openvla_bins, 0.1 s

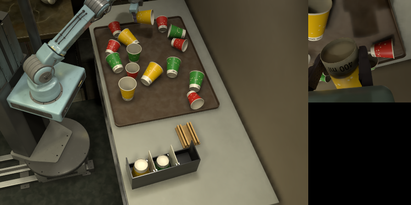R -98 -517 2032, 12 63 77, 13 -78 61, 59. Base. Camera 2335, 5 -58 -82

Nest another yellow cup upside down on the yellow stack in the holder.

129 132 106 117 122 117 209 128 128 128
